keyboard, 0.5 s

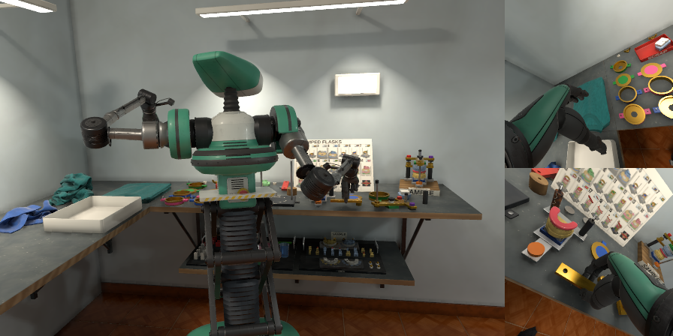R 413 482 1695, 0 100 0, 22 0 98, 18, tips 15 29 123, 24 62 125, 6 62 125, -10 43 56, -22 42 51. L -464 188 1810, -1 100 -1, 16 0 -99, 96, tips 15 12 123, 21 -106 124, 4 -106 125, -13 -107 122, -28 -104 102. Base. Camera 523, -1 19 98, 100 3 0

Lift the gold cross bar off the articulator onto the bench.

R> f26 x15
